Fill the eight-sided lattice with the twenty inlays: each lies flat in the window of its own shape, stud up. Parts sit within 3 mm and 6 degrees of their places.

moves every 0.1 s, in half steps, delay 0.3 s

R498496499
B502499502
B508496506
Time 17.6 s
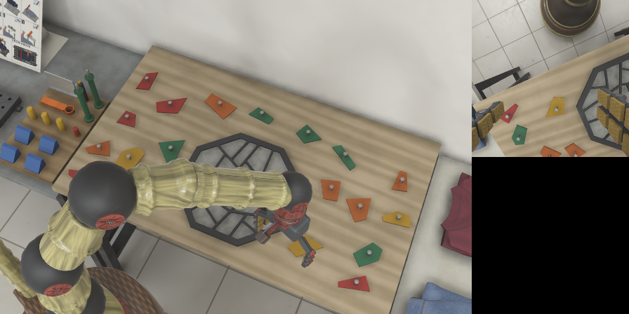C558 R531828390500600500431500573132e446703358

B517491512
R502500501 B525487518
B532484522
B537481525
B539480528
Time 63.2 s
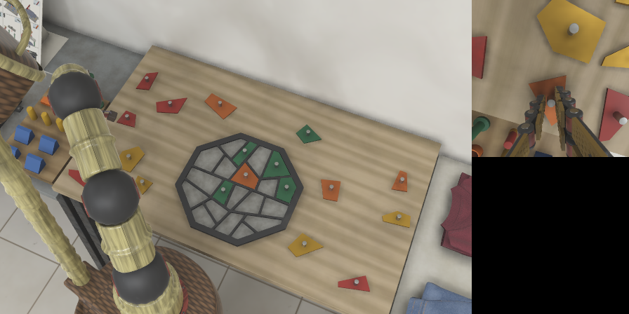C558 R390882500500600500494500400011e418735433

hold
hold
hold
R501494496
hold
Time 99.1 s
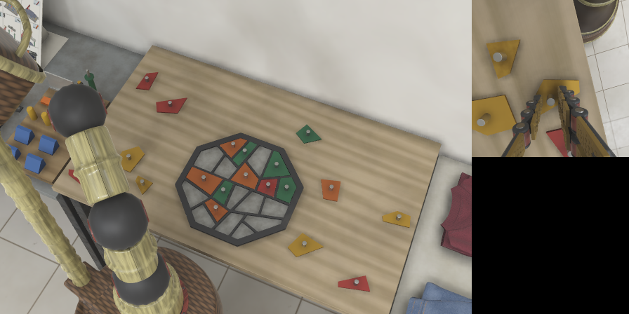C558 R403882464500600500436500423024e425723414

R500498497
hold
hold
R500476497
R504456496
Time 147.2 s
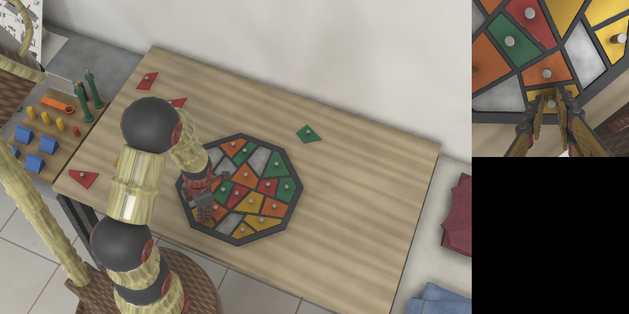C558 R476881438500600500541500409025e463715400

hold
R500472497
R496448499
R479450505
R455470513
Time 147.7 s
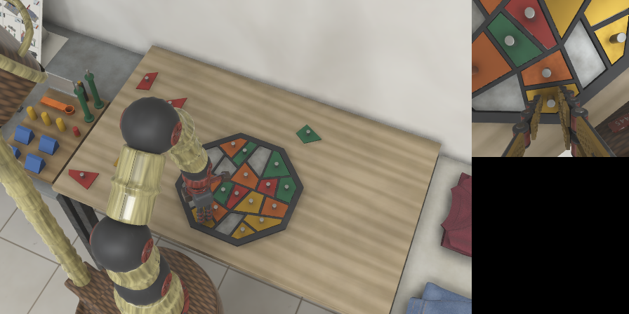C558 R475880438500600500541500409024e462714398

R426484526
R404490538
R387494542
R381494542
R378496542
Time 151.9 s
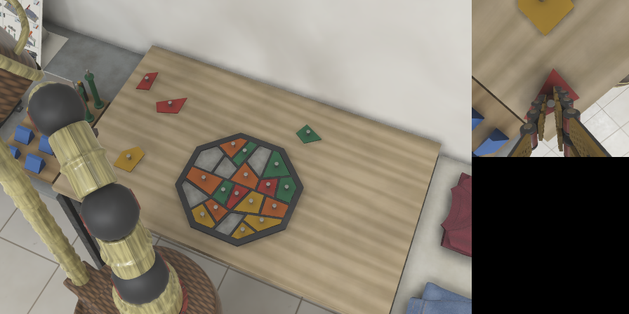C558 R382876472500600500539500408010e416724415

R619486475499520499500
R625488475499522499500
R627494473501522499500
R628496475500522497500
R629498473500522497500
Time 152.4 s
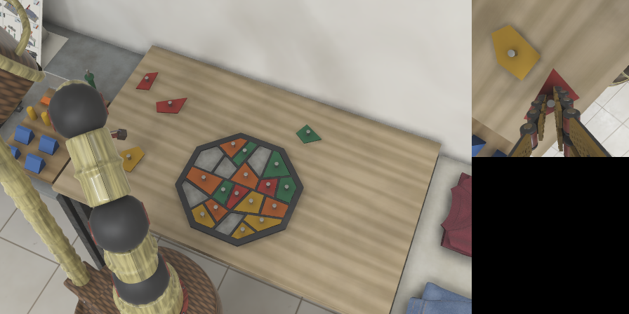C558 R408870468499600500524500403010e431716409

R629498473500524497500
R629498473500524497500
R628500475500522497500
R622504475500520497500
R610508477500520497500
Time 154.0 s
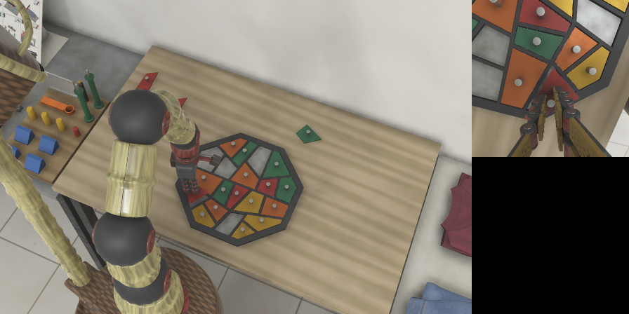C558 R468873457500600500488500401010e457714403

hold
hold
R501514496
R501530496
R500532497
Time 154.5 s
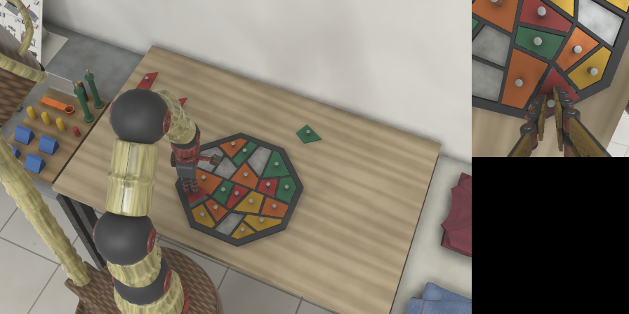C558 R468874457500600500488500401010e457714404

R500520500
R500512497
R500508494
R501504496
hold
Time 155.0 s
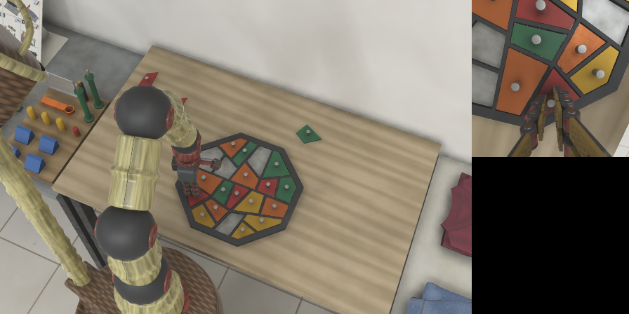C558 R468880457500600500488500401010e458718409

hold
R501500499500500500514
hold
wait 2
R500498497
hold
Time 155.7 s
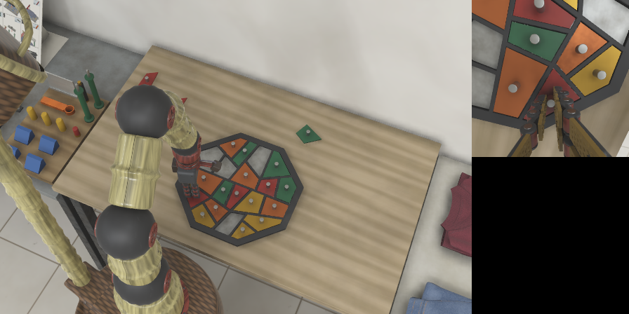C558 R468881457500600500488500401011e459719410

hold
hold
hold
hold
R500470497
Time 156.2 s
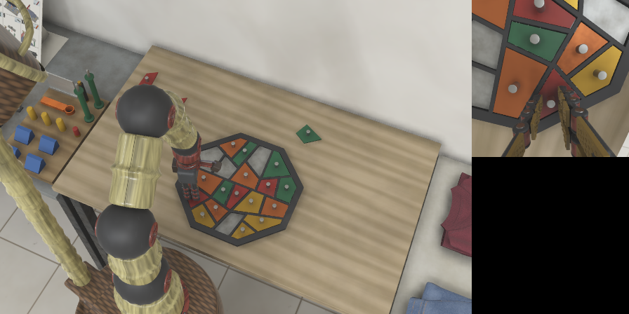C558 R468882457500600500488500401024e459719410

R497446500
R480448509
R458470521
R432484543
R411488557
R397492563
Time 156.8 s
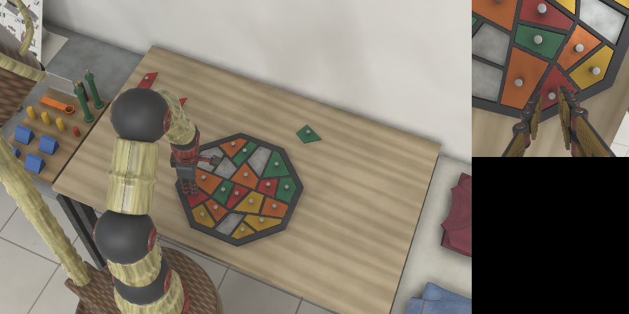C558 R465874458500600500488500401024e455714405

R392494566
R390498567
R392500566
R397504563
R406508557
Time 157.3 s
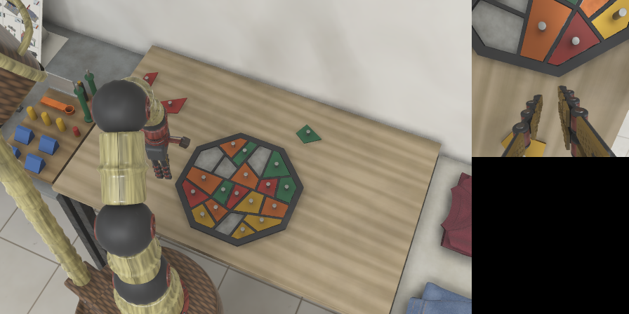C558 R441872474501600500488500401024e443718414

R425512542
R447510530
R475506515
hold
hold
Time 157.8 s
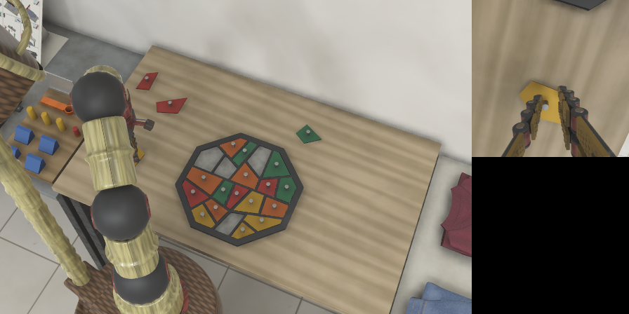C558 R417875489501600499488500401024e433725423

hold
R500518497
R499536499500500500475
R500534497
R500516500
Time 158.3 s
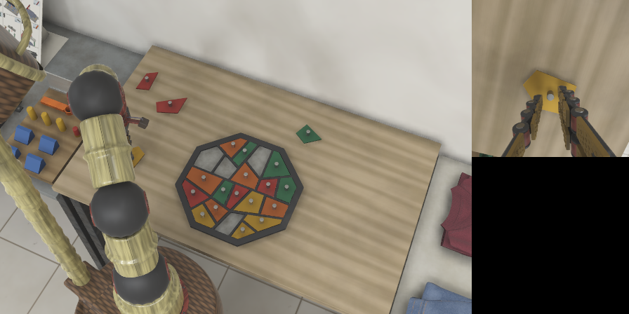C558 R415876490500600500488500401024e432726425

hold
R501498496
hold
hold
hold
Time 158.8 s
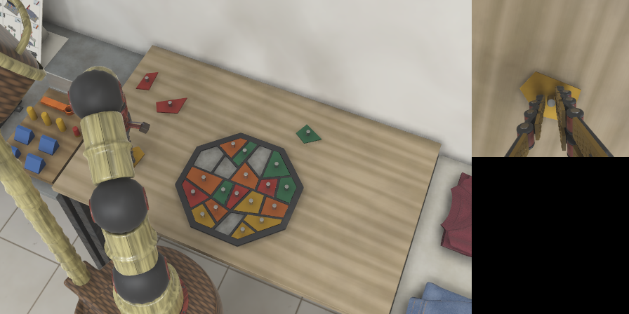C558 R415882490500600500488500401011e431729428

hold
R500476497
R506454497
R524444498
R551450496
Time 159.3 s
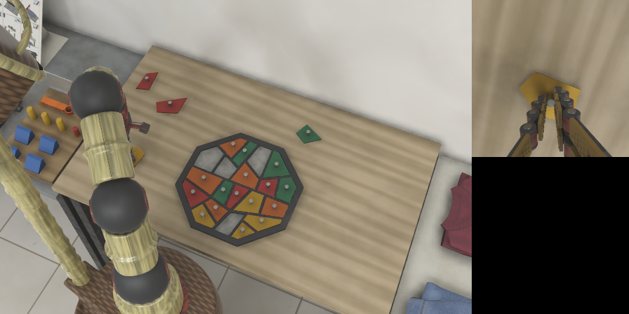C558 R415882490500600500488500401010e431728427

R585462497
R610474497
R627484496
R631488494
R634494494
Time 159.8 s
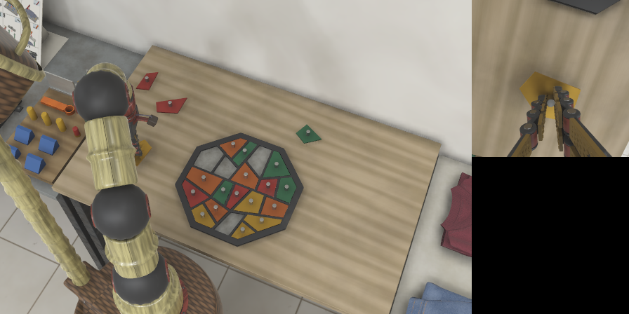C558 R428871490500600500489500401010e441722421

R633498496
R626504497
R615508498
R592510496
R564510497
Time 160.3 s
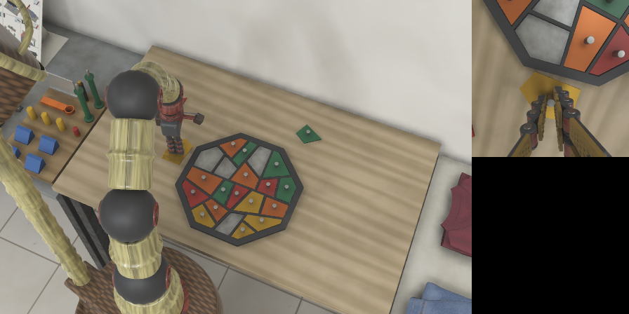C558 R462870490499600500488500401010e457721421

R532504498
hold
hold
hold
hold
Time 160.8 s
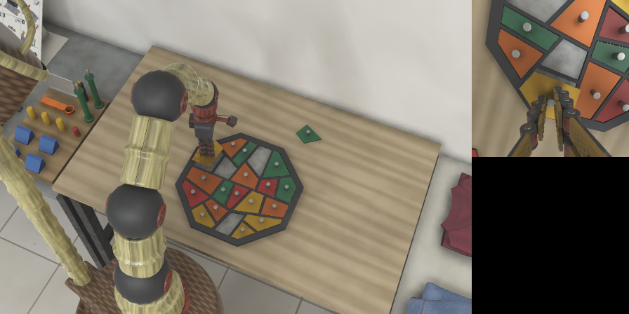C558 R479873490500600500488500401010e464723422

hold
R501514496
R501530496
R501532496500502500500
R500518500
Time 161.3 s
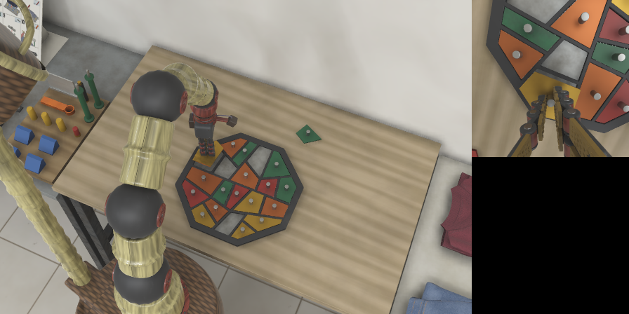C558 R479874490500600500488500401010e464724423

R499510499
R498508496
hold
hold
hold
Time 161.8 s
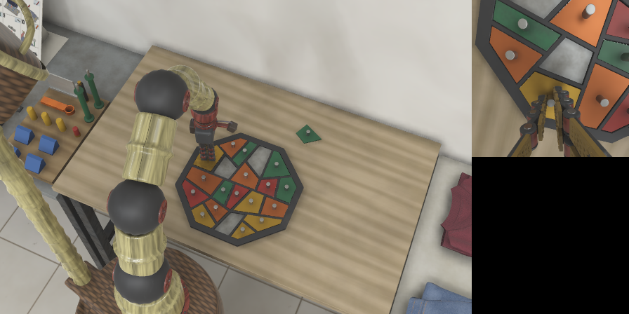C558 R479881490500600500488500401010e464728426

R501498499500500500514
hold
hold
hold
hold
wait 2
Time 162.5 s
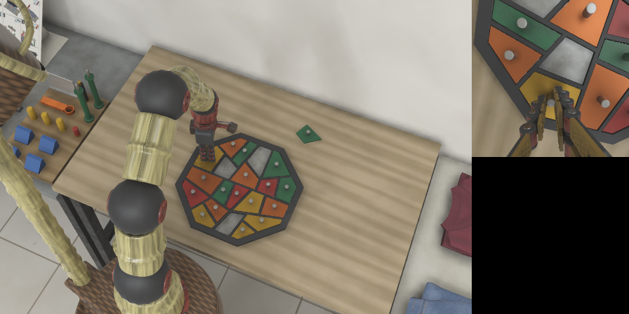C558 R479881490500600500488500401016e465728427

hold
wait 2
R500472497
R497450500
R486448517
R473468538
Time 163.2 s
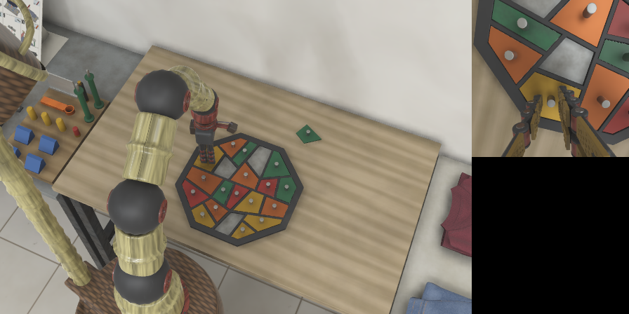C558 R479881490500600500488500401024e464727426

R455484568
R443490592
R434492605501498501500
R430494607
R430494607
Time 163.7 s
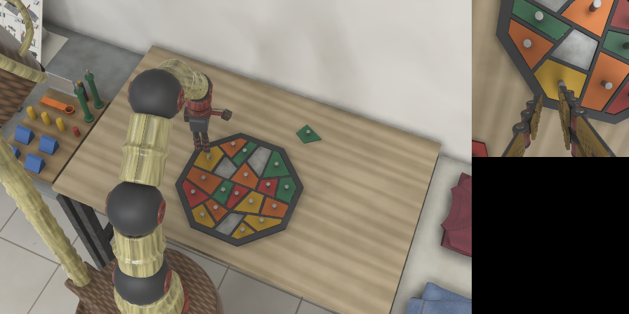C558 R472873500500600500488500401024e459728430

R430496607
R434502603
R439508594
R453512574
R466510551
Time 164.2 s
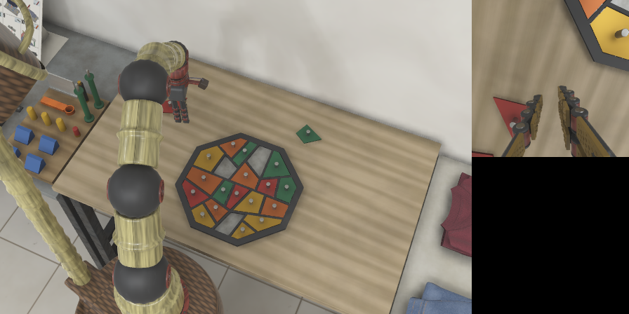C558 R454872529500600499488499401024e451741446

R485504525
hold
hold
hold
hold
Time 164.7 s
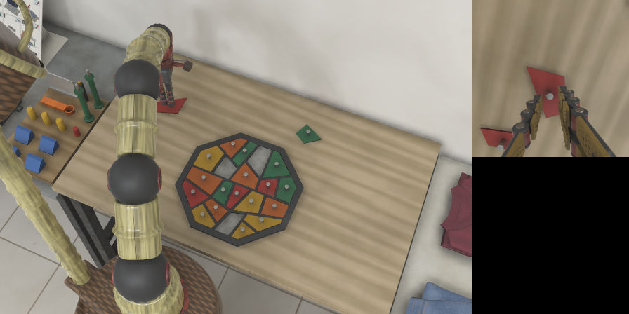C558 R444876544500600500488500401024e447750453

hold
R500518497
R500536497500500500475
R500538494
R500516500
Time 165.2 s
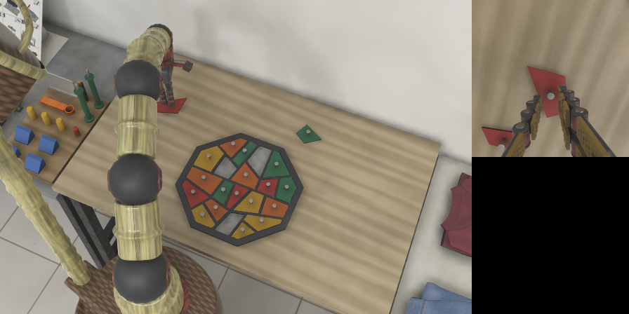C558 R444876544500600500488500401024e447750453

R500502497
hold
hold
hold
hold
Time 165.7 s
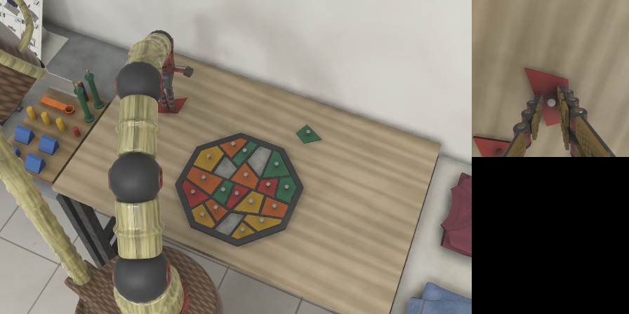C558 R444883544500600500488500401017e447754455

hold
hold
hold
hold
R498494496
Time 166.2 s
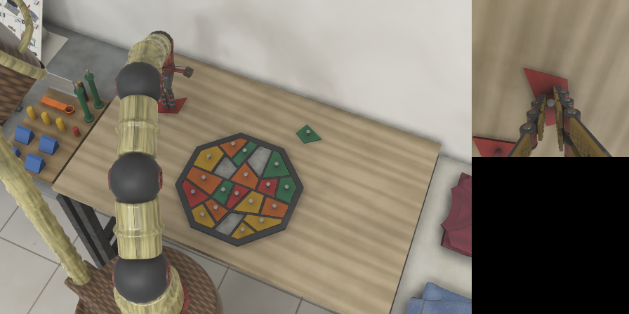C558 R444882543500600500488500401011e447754455

hold
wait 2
R501472496
R505452494500502500500
R521442484500516500500
R541450465500534500500
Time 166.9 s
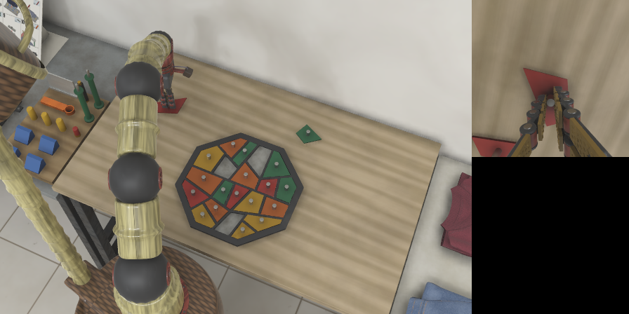C558 R444882543500600500488500401011e447753454

R569462447500554500500
R591472432500572500500
R604482422500584500500
R609488419500588500500
R609492419499590499500
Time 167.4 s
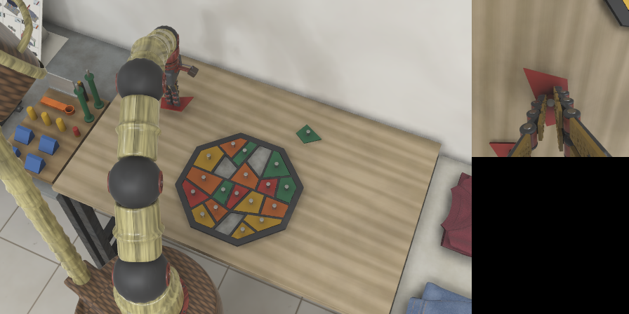C558 R455871536500600501461500408011e454741446

R608496417497590500500
R608496417497590500500
R611496417500590500500
R611496417500590500500
R608500417499588499500
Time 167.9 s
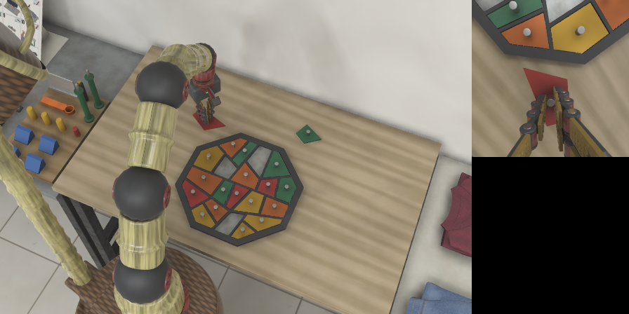C558 R483870515499600500407500464011e467732434

R602502423499584499500
R594508429499576499500
R575510444499560499500
R551510460499542499500
R525504479499522499500
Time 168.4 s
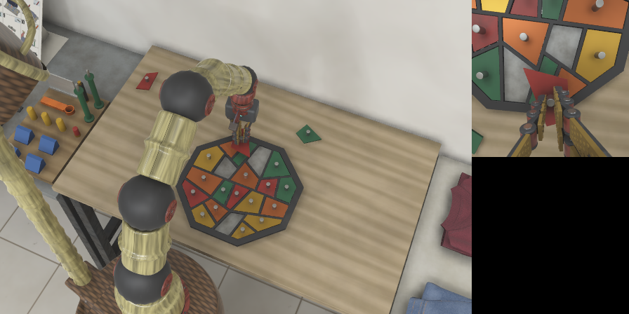C558 R510871495499600501409499541011e480728424

R508498491
hold
R499494499501500499500
hold
hold
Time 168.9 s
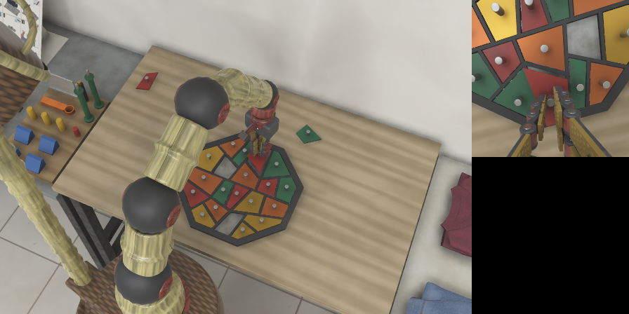C558 R520873488500600500422500563011e484729423

R503514497
R503530497
R501532499
R501520499
R498512496
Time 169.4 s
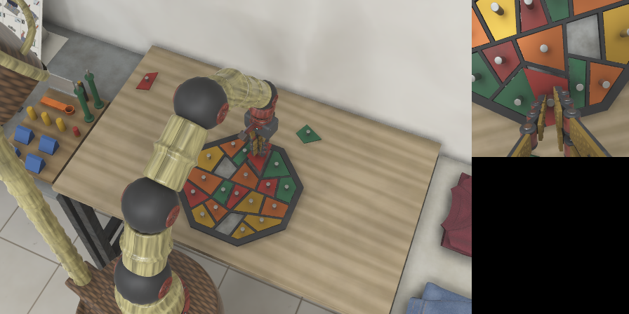C558 R520875488500600500423500563011e485731424

R498508496
R500502497
hold
hold
R500496497500500500514
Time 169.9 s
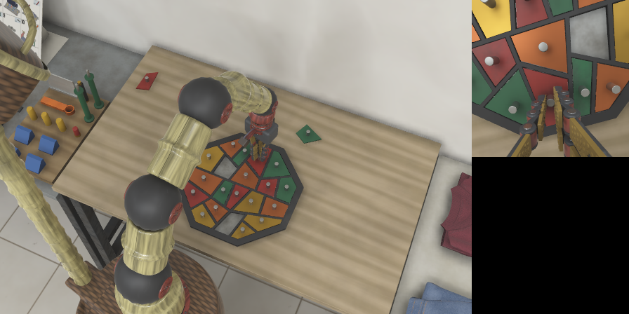C558 R520881489500600500423500563011e485733426

hold
hold
hold
hold
hold
hold
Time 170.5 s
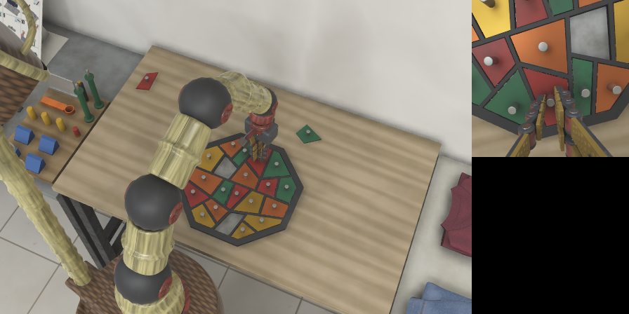C558 R520881489500600500423500563020e485733426

hold
R500472497
R504450498
R522448509
R540470519
R568484539
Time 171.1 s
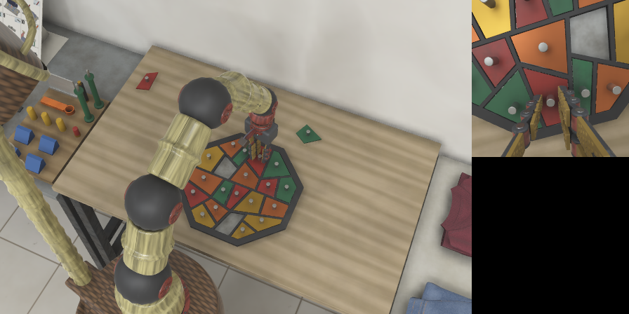C558 R520878489500600500423500563025e484731424

R589490551
R602494558
R604496559
R599502555
R591506549
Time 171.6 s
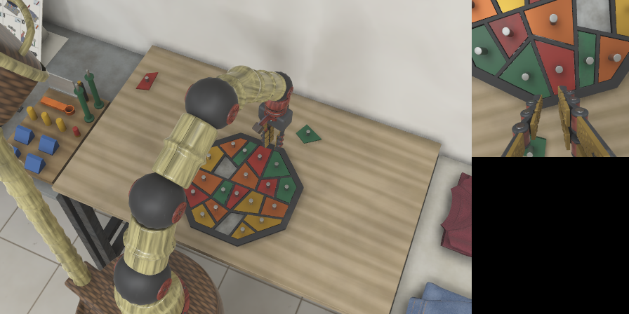C558 R535872498500600500422500563025e493738429

R571510539
R550510528
R524506512
R507500501
hold
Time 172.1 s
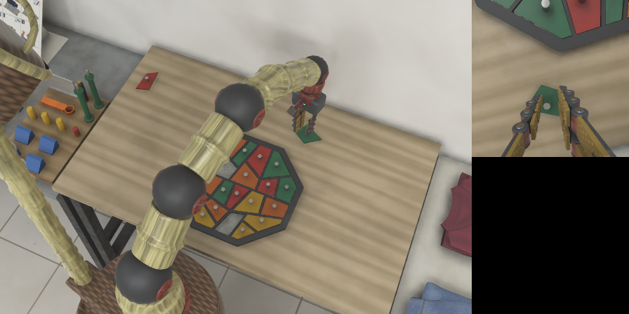C558 R558875512499600499422500563025e505753437

hold
hold
hold
R501498499
hold
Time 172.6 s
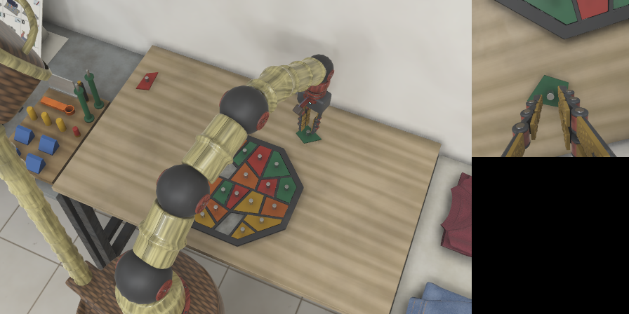C558 R560875513500600500422500563025e505754437

hold
R500496497
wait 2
R500518497
R500536497500502500475
R500538497
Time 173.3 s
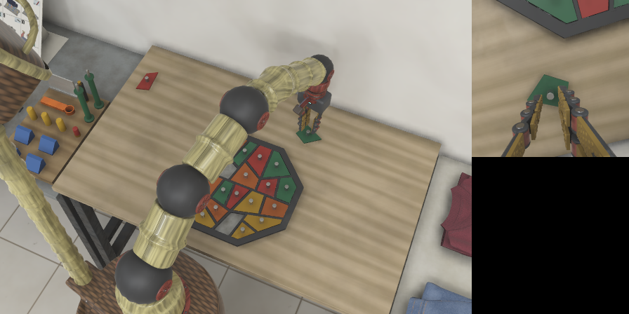C558 R560876513500600500422500563025e505754437

R500518500
hold
hold
hold
hold
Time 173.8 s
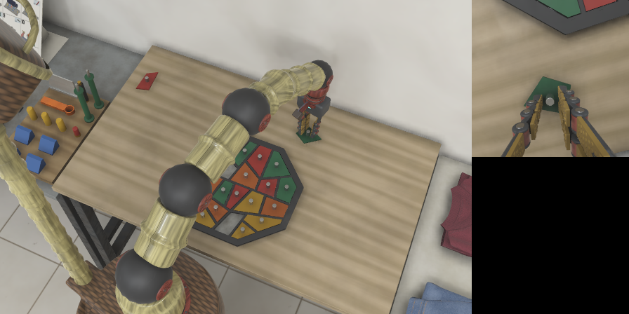C558 R560883513500600500423500564024e506758439

hold
hold
R501476496
R497456494500496500500
R480442486500482500500
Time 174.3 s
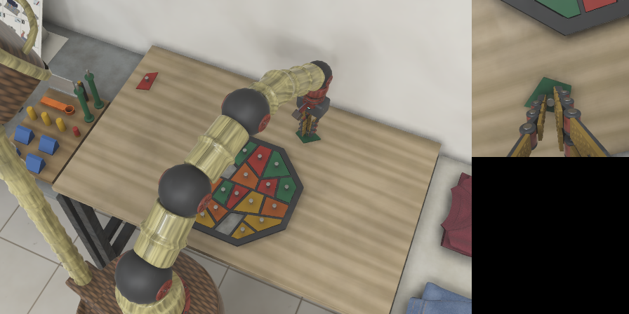C558 R560882513500600500423500564011e506758439

R454446476500464500500
R425456463500440500500
R405468452499422501500
R391484444499410501500
R388490444499404501500
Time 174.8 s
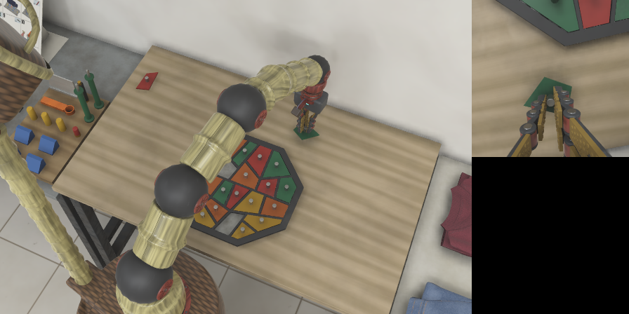C558 R554872510501600501413500549010e500745434

R384494443499402501500
R385494444499402501500
R384498443499402501500
R386500443499402501500
R392506445497408500500
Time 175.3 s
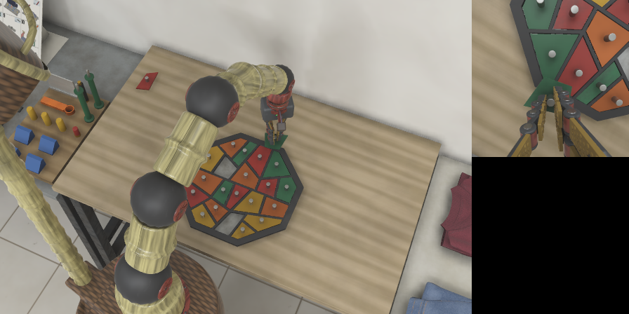C558 R525869496501600501405501469010e484729424

R402508452499416501500
R424510461499434501500
R447510472499454501500
R473504485499476501500
R491500492
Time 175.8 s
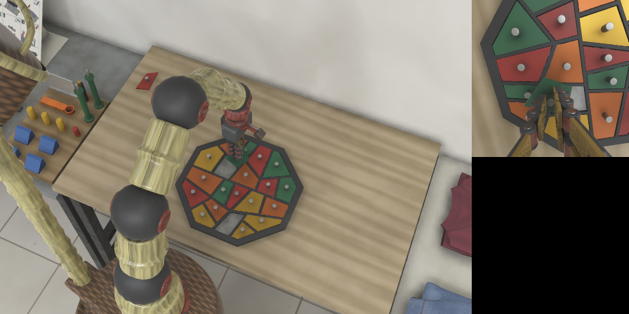C558 R498871483501600501457501410010e471722417

R500496497
R500496497501500501500
hold
R500496497500500500500
hold
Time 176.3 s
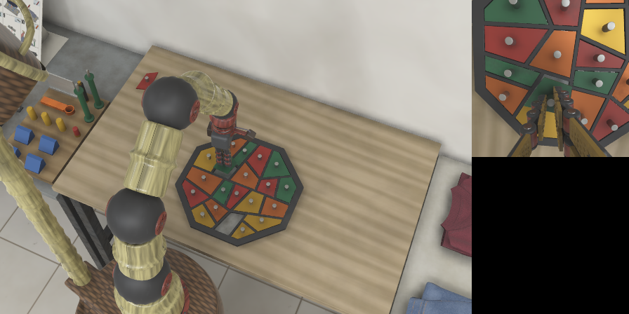C558 R493873480500600500471500404010e470722417

hold
R500514497500496500500
R500532497500494500500
R500534497
R499522499
